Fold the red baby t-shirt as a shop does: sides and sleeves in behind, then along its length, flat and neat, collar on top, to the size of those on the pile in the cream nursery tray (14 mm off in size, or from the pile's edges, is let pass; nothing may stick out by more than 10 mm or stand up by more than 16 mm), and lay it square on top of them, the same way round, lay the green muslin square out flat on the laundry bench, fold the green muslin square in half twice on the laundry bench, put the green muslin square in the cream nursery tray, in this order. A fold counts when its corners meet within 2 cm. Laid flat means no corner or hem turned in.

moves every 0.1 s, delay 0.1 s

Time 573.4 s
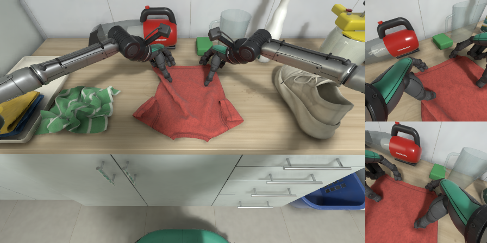C553 R519598385456590505499493600096t514485621i524600626m506603625r490540566l479539559e594547291 L487597385544590503499504400077t515499625i524407626m506407626r490459566l478461560e411551293 E500546

Rt500502501m500498501 Li500496499
Rt500504501m500496501
Rt501505501m500498500 L500500500
Rt501505502m500499500
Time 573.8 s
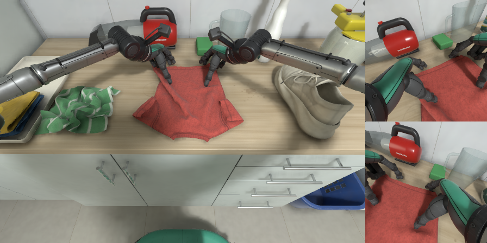C553 R519598385456590506499493600096t514486622i524602626m506602626r490540566l479539559e594547291 L487597385544590503499504400090t515506625i524401625m507401625r490459566l478461560e411551293 E500546

Rt501513504i499495501m500495500r500500498l500501499
Rt500521505i499489502m500490501r500500497l500500497
Rm500491500l501500497
Rt499509502i500495500m500495500r500500497l501500497
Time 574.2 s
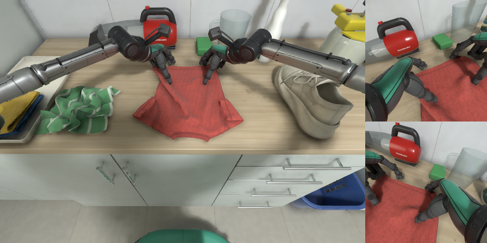C553 R519597385456590506499493600079t516500626i523594627m506595626r490540564l479539557e594547291 L487597386544590503499504400090t515506625i524400625m507401625r490459566l478461560e411551294 E500546

Rt499500500i500500499m500500499r500500497
Rt499496499i501503499m500502500l500500498
Rt499495499r500500497l500500498
Rt499494498i500502499m500502500r500501498l500501499
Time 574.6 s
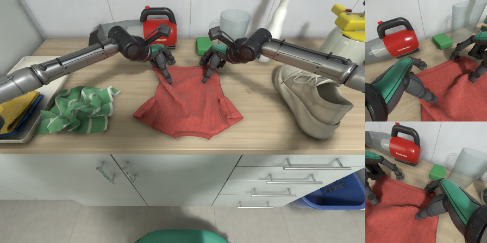C553 R519597385456590506499493600075t517503627i523593627m506594625r490540561l479539555e594547291 L487597385544590503499504400090t515506625i524400625m507401625r490459566l478461560e411551293 E500546

Rt499494498i500502499
Rm500502500r499501501l500501501
Ri500501500m499500500r499501502l500500502
Ri500499500m500499500r500500503
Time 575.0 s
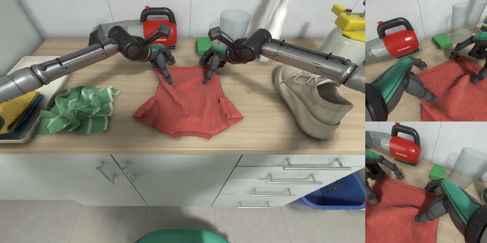C553 R519597385456590506499493600082t516498625i524595626m506595625r490541560l479540554e594547291 L487597385544590503499504400090t515506625i524400625m507401625r490459566l478461560e411551294 E500546

Ri500499500m500499500l500499502
Rr500500502
Rl500500502
Rr500500501 L500499500t500499500i500501500
Rr500500501l501500501 L499492499501500500500t500497501i500503501m500502500r500500499l501500499
L497485497503500501500t500499500i500502500l501500500
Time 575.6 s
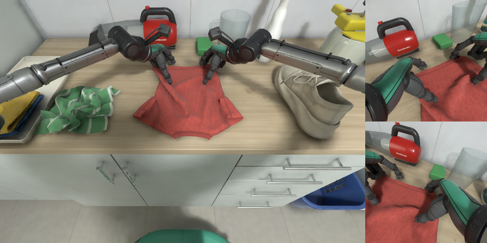C553 R519597385456590506499493600082t516497625i523594626m506595625r490541563l478540557e594547291 L487597386544590503499504400090t515506625i524400625m507401625r490459566l478461560e411551293 E500546

L496484496503500501500t500498500i500502500
L496488495502500501500t500492501i500504500m500504500r500500498l500500498
Rr500500501l500500501 L497494494500499501500t500499499i500502500m500502500r500500501l499500500
L497497493499499502500t500499500r500500501l499500500
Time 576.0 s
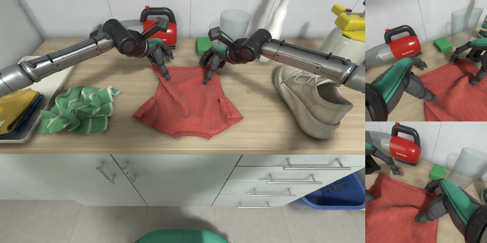C553 R519597385456590506499493600082t516497625i523594626m506595625r490541564l479540558e594547291 L486592384543590507499508400084t515502625i524404626m506403625r490459565l479461559e408549292 E500546

L498498490499500502500t500495500i500504500m500504500r500500499l500500499
L498499488499499502500t500499500m500505500r500500501l501500501e493495497
L497500486498499502500t500499499i500504500r500500501
L497499484498499502500t500498499i500504500m500505500r500500501
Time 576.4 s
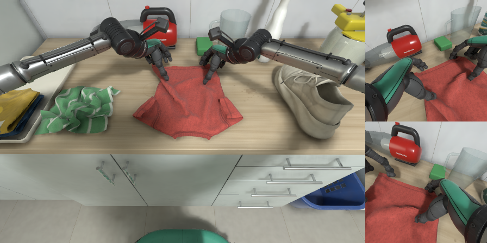C553 R519597385456590506499493600082t516497625i523594626m506595625r490541565l479539559e594547291 L484591380540591506500507400075t515498625i524408626m506408625r490460565l478461558e405548291 E500546

L497499483499499502500t500492499i500504500m500505500
L497499483499499503500t500490500i500506500m500505500
L498499482499499503500t500496500m500505500
L498499482499499502500t500496500i500506500m500505500
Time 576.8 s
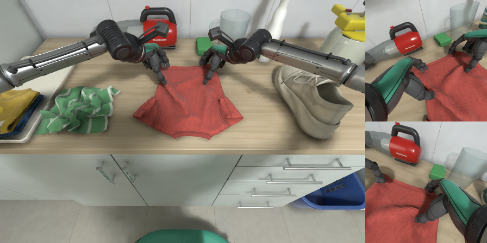C553 R519597385456590506499493600082t516497625i523594626m506595625r490541565l479539559e594547291 L483591373537593505502505400064t515492624i524413626m506413625r490460566l479461560e402547289 E500546

L498499483499498502500t500496500m500505500
L498499484499498503500t500494500i500507500m500505500
L499500485500499503500m500505500
L499500487500499503500t500494500i500505500m500505500
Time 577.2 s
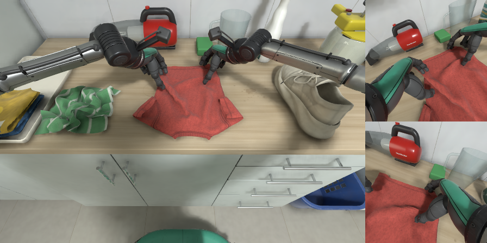C553 R519597385456590506499493600082t516497625i523594626m506595625r490541565l479539559e594547291 L482590365533594506505504400052t515487624i524420626m506419625r490460566l479461560e399547286 E500546

L499500489500499503500t500496500i500505500m500505500
L500500491500499502500t500496500i500505500m500505500
L501501493500499502500t500496500i500506500m500505500e500496501
L501503495500498503500t500496500i500505500m500505500
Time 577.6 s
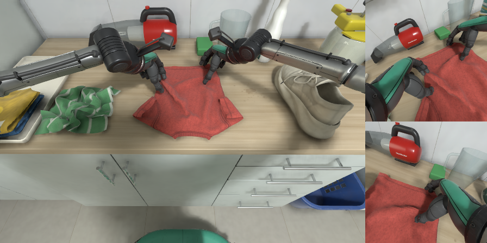C553 R519597385456590506499493600082t516497625i523594626m506595625r490541565l479539559e594547291 L481590360529595507506505400040t515482624i524426626m506426625r490460566l479461560e397547285 E500546

L501505496500498503500t500496500m500504500
L502507496500498503500t500496500i500502500m500503500
L502509497t500496499i500503499m500502499l500500499
L501509498500499501500t501490498i500506499m500505498r500500498l500500498
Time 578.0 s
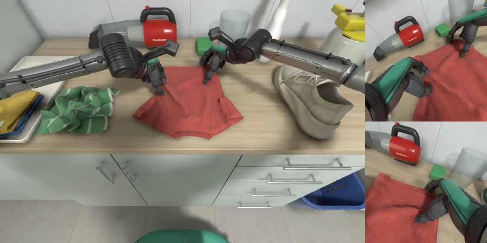C553 R519597385456590506499493600082t516497625i523594626m506595625r490541565l479539559e594547291 L482593358525597507509505401031t515477625i524431626m506431625r490460566l479461560e398547286 E500546

L500508499t500499500i500501500m500501500r499500500l500501500
L500507499t500494499i500503500m500503500r500500499l500500499
L500506500t499504501i500497500m500498501r500500501l500500501
L500505500
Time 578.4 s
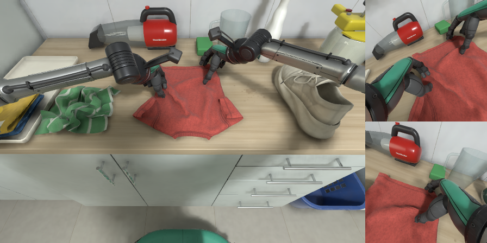C553 R519597385456590506499493600082t516497625i523594626m506595625r490541565l479539559e594547291 L482596358524597508510505401023t515472624i524435625m506434625r490460565l479461559e399548286 E500546

L500503500
hold
L497500499500499500500
L495500498500498500500
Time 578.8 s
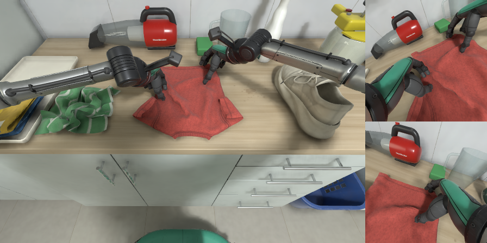C553 R519597385456590506499493600082t516497625i523594626m506595625r490541565l479539559e594547291 L482598358524597508510505401026t515474624i524432625m506432625r490460566l479461559e399549286 E500546

L493500497500498500500
L493500497500498500500
L494500498
L494500498500498501500
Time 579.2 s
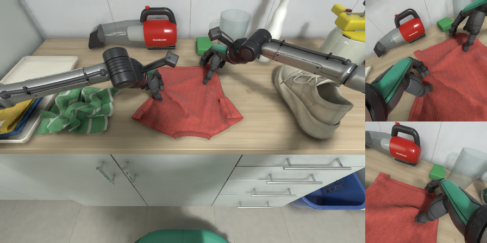C553 R519597385456590506499493600082t516497625i523594626m506595625r490541565l479539559e594547291 L479598357524597508513505401027t515474624i524432625m506432625r490460566l479461560e397549284 E500546

L493500497
L493500497499498500500
L494499497t500501500
L495500498500498500500
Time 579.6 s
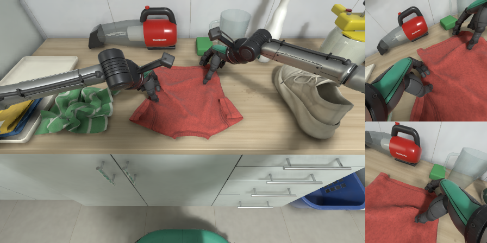C553 R519597385456590506499493600082t516497625i523594626m506595625r490541565l479539559e594547291 L476598356523597509515505401027t515474624i524432625m506432625r490460566l479461560e395549283 E500546

L496500499
hold
Lt500499500
hold
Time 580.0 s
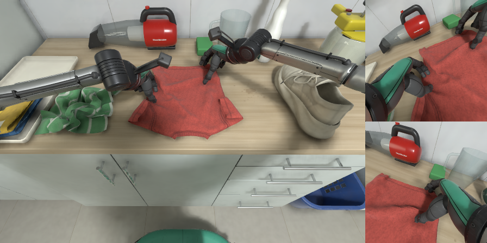C553 R519597385456590506499493600082t516497625i523594626m506595625r490541565l479539559e594547291 L475598355523597509517505402027t515474624i524432625m506432625r490460566l479461560e394549282 E500546

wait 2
R500497500 L500497500
R500494500 L500494500
R500492500 L500492500t500501500
R500492500t499498500i500505500m500504500r500499501l500500501 L500491499
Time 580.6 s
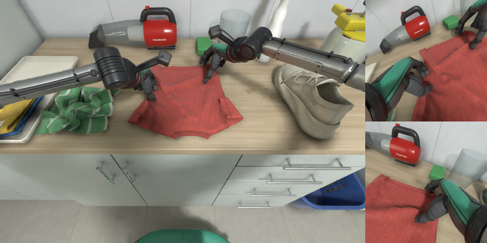C553 R519596385456590506499493600082t516497625i523594626m506595625r490541565l479539559e594547291 L475596355523597509517505402026t515474624i524432625m506432625r490460566l479461560e394548282 E500546

R500491500t499495500i500507500m500507500 L500491499
R500491500 L500491500
R500491500 L501491500e499493501
R500492500500499499500t500502500i500499500m500499500 L501492500500501500500
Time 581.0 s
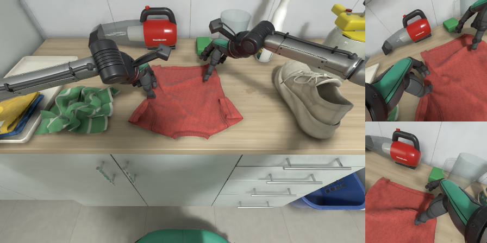C553 R519592385456590506499493600094t515492624i524601626m506601626r490540566l478539560e594545291 L475593355523597509517505402027t515475624i524432625m506432625r490460566l479461560e394547282 E500546

R500492500501496497500t500504501i500498500m500497500 L501493500501504503500
R500492499503493495500t500501500m500498500 L501493499502508505500
R500492499504491493500t500503501 L502493497502511506500
R501493499504490492500t500509501i500497501m500497500r500501498l501500498 L502494496502512507500
